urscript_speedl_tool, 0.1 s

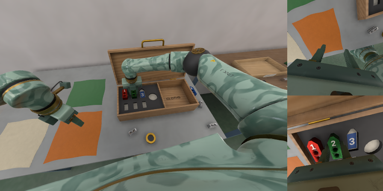R -67 510 390, 1 100 0, 99 -1 17, 32. L -294 392 149, 0 100 0, 93 0 -37, 60. Base. Head -14 54. Camera 594, 0 81 58, 100 0 0

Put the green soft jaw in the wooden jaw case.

speedl(in_tool([-0.003, -0.001, 0.006, 0.00, 0.00, 0.00]), a=5) # right
rq_move(154) # right
speedl(in_tool([0.000, 0.000, 0.000, 0.00, 0.00, 0.00]), a=5) # left
rq_move(116) # left
set_base([0.000, 0.000, 0.00])
set_head([0.00, 0.00])
